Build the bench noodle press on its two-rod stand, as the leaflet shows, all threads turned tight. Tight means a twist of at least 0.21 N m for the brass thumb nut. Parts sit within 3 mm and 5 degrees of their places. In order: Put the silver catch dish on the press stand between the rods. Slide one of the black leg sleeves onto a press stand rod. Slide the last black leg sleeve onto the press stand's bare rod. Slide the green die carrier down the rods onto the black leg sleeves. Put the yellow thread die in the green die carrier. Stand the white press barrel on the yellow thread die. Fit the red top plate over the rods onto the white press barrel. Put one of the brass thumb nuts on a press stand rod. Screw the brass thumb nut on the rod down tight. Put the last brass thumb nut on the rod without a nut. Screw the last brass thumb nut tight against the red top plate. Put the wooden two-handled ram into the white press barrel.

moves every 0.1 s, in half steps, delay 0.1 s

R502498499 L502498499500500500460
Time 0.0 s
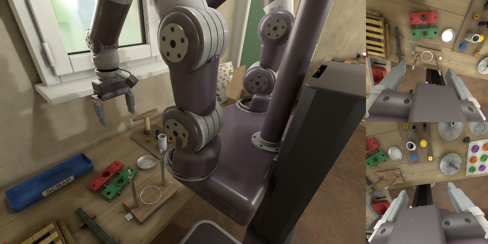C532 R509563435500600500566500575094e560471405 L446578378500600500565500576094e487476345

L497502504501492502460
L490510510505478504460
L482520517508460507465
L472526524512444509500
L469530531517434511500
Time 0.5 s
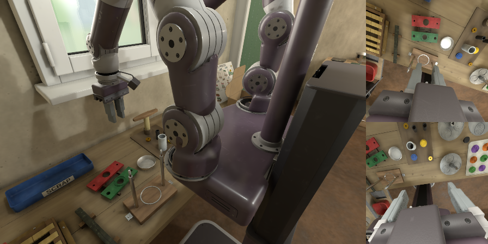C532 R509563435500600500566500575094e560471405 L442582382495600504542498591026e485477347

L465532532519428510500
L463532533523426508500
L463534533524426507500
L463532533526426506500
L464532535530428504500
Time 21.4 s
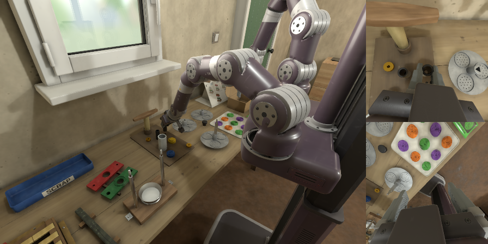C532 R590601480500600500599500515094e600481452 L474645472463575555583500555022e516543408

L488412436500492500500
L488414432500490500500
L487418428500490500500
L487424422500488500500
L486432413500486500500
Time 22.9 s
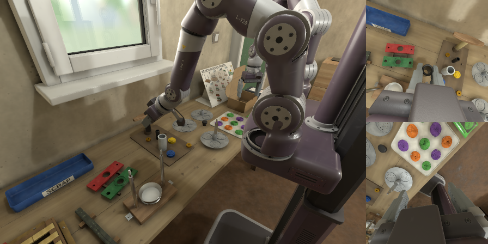C532 R590601480500600500599500515094e600481452 L463599402444575535552499585022e520492368

L484484386498470501500
L484492386498468501500
L483500384498468501500
L484508388497468499500
L485512394500468500500
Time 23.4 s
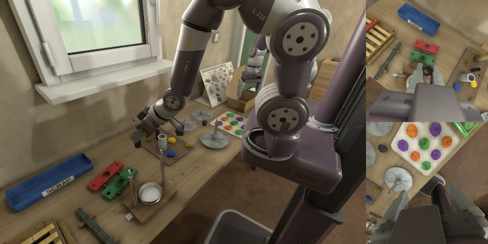C532 R590601480500600500599500515094e600481452 L459596373437575519527499596022e521489355

L489512410500474500500
L492510430498480501500
L496508457498486501500
hold
L500500496
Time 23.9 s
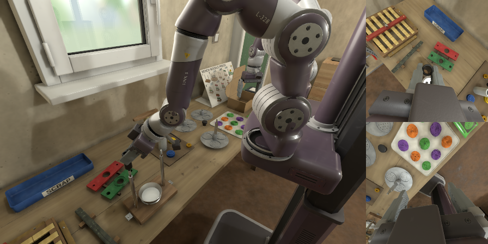C532 R590601480500600500599500515094e600481452 L456600352435576505507499600022e517491348

hold
hold
L502510499499502498500
L502520499
L500526500
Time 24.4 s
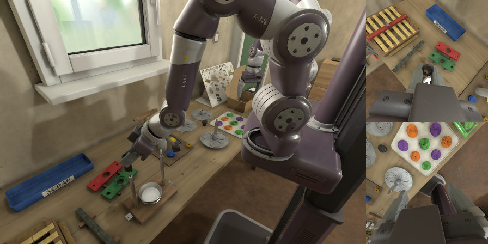C532 R590601480500600500599500515094e600481452 L456601352435576505507500600022e516491348

L500528500
L502526499
L502520499
L502516499
L504514499
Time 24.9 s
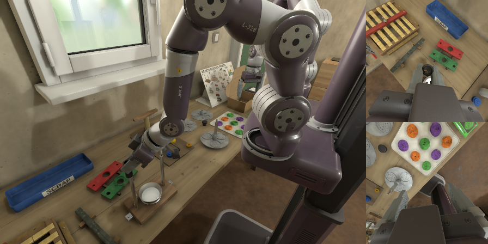C532 R590601480500600500599500515094e600481452 L455609352435576505507500600022e510497348

L502512499
L499512498500500500500
hold
hold
hold
L500516500
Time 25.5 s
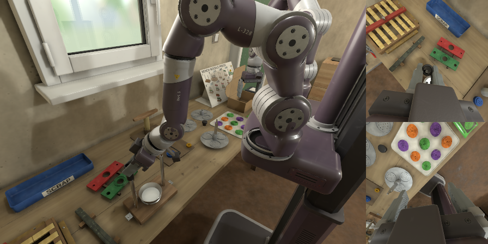C532 R590601480500600500599500515094e600481452 L456611352436577505507500600022e509499348

L500536500
L499554498
L499564498
L497568499
L497568499
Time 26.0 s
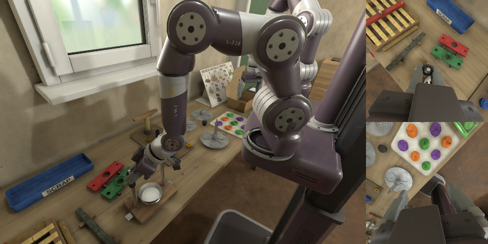C532 R590601480500600500599500515094e600481452 L456622352436576505507500600022e502509349

L497568499
L497570499
L497568499
L497562499
L497550499
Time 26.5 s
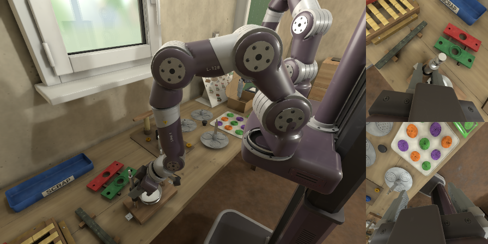C532 R590601480500600500599500515094e600481452 L456643352435576505507500600022e493531349

L497538499
L497528499
L497520499
hold
L497502499
